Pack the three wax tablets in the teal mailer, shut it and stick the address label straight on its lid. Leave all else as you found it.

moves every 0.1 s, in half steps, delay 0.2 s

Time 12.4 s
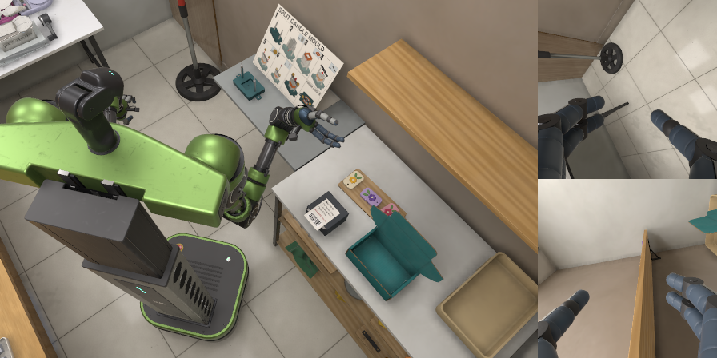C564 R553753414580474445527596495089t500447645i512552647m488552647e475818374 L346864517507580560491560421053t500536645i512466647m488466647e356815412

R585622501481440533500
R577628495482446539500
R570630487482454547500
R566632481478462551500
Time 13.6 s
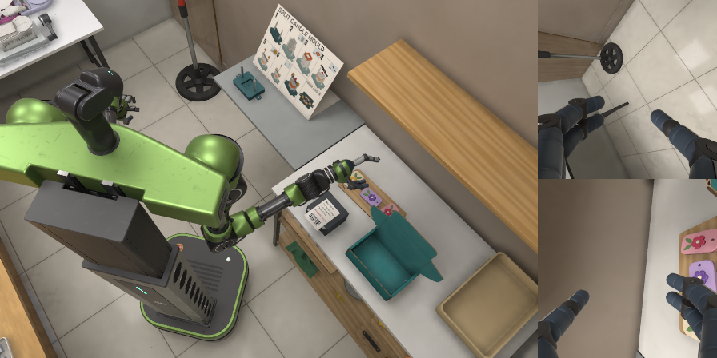C564 R591814412590541517472583452088t500447645i512552647m488552647e459819357 L346864517507580560491560421053t500536645i512466647m488466647e356815412

R539566499473474563500
R535568495478482568500
R529568489480494571500
R524564485481504573500
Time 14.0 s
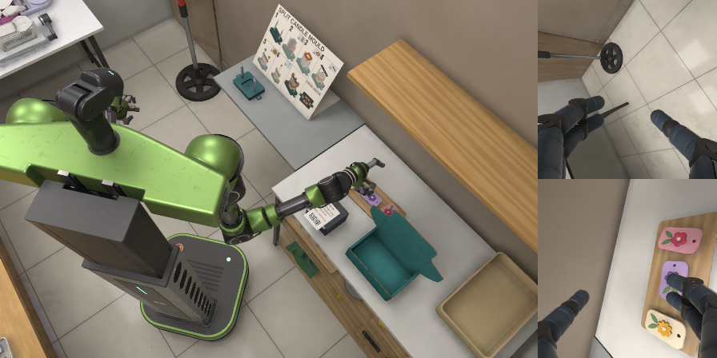C564 R599827412567571521460560430088t500447645i512552647m488552647e475819363 L346864517507580560491560421053t500536645i512466647m488466647e356815412

R517558482483514572500
R513552483482520570500
R508544486483524560500
R505534490486522549500
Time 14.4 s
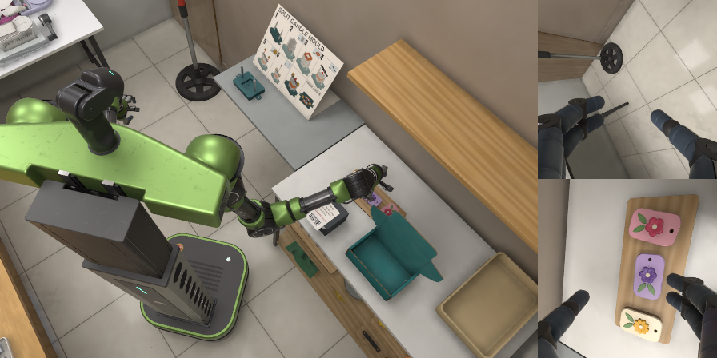C564 R603840410532594512441530425088t500447645i512552647m488552647e495815368 L346864517507580560491560421053t500536645i512466647m488466647e356815412

R501520494491514531500
hold
R497500499498502504500
hold
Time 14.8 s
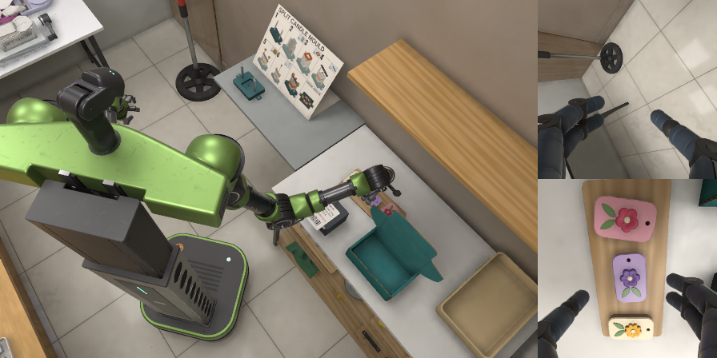C564 R604847408502600501427502432088t500447645i512552647m488552647e509809372 L347864517507580560491560421053t500536645i512466647m488466647e356815412

hold
hold
R499498498
hold
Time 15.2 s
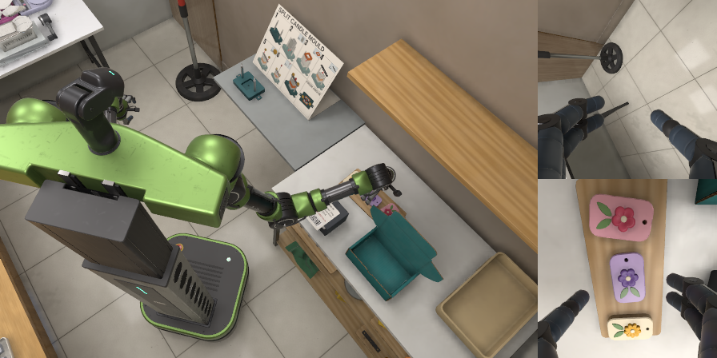C564 R604847408500600500426500433088t500447645i512552647m488552647e509809373 L346864517507580560491560421053t500536645i512466647m488466647e356815412

R498496497
hold
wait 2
R497508499t500505500i500496500m500496500
R497520502i500495500m500495500
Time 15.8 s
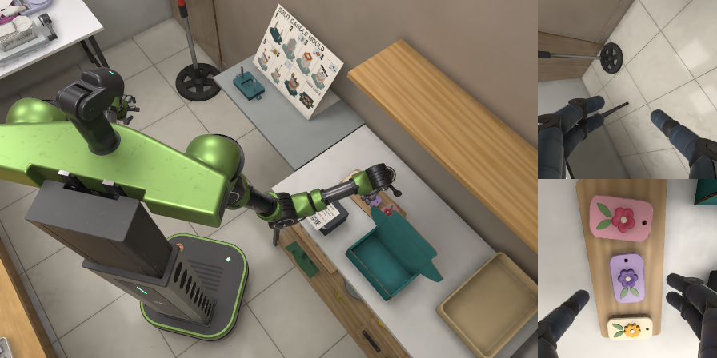C564 R604847408500600500426500433088t500447645i512552647m488552647e509809372 L346864517507580560491560421053t500536645i512466647m488466647e356815412

R495532503t500505500i500495500m500495500
R495536503t500505500i500495500m500495500
R496538500t500505500i500495500m500495500
R497536499t500505500i500495500m500495500
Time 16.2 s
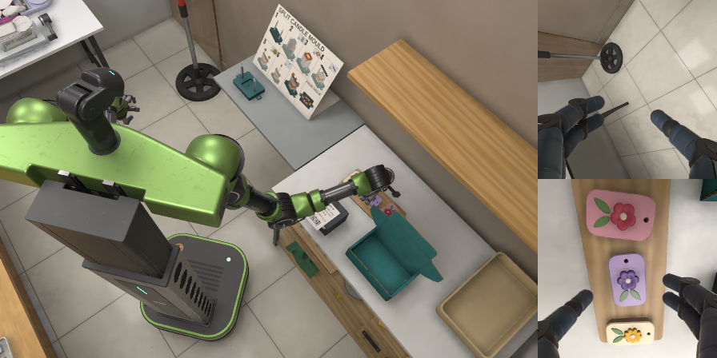C564 R603852409500600500426500433077t500453645i512547647m488547647e508809372 L346864517507580560491560421053t500536645i512466647m488466647e356815412

R497532499t500505500i500495500m500495500
R499526498t500505500i500495500m500495500
R497516499t500505500i500495500m500495500
Rt500505500i500495500m500495500
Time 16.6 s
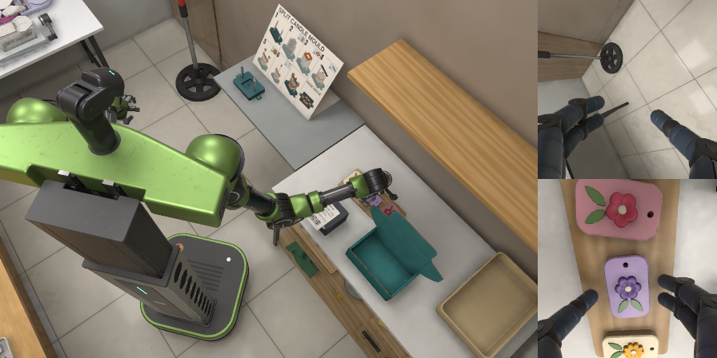C564 R603857409500600500426500433067t500458645i512542647m488542647e508809372 L346864517507580560491560421053t500536645i512466647m488466647e356815412

Rt500505500i500495500m500495500
Rt500505500i500495500m500495500
Rt500505500i500495500m500495500
Rt500505500i500495500m500495500
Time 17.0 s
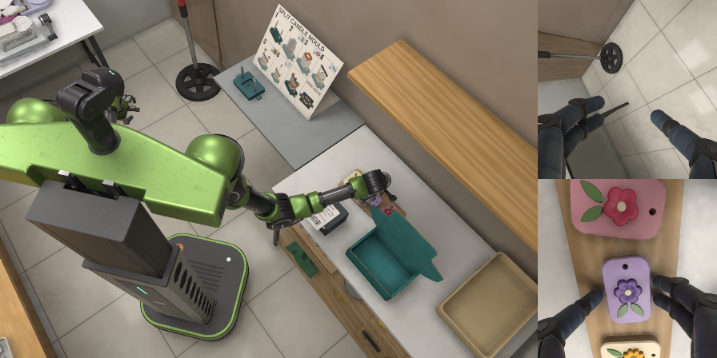C564 R603859409500600500426500433055t500464645i512536647m488536647e507810372 L346864517507580560491560421053t500536645i512466647m488466647e356815412

Rt500501500i500495500m500495500
Rt500503499i500498499m500498499
Rt500509498i500494499m500494499
Rt500514497i500491498m500491498
Rt500514497m500490498
Ri500489498m500489498
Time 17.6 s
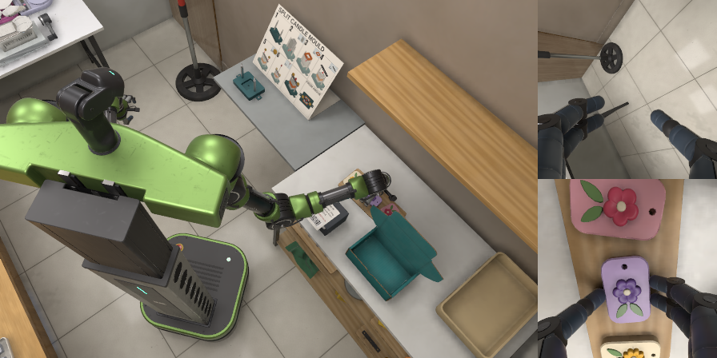C564 R603859409500600500426500433048t500468645i512533647m488533647e507810372 L346864517507580560491560421053t500536645i512466647m488466647e356815412

hold
R499494498
R499478498
R500456496498496501500
R504434483486484500500
R509424469471470499500
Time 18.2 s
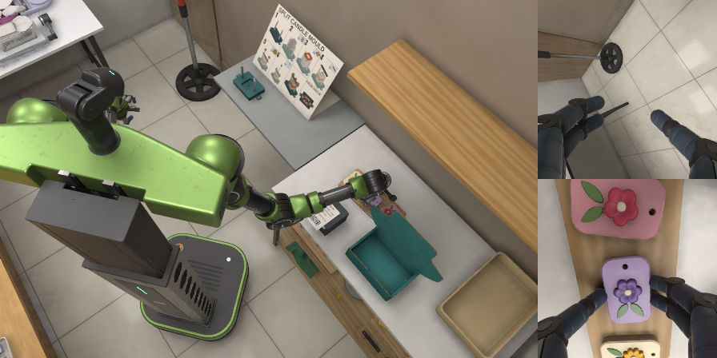C564 R603858409500600500426500433047t500468645i512533646m488533647e507810372 L346864517507580560491560421053t500536645i512466647m488466647e356815412

R514430454457458499500
R518440446451452497500
R522446444448450499500
R526446444448448499500
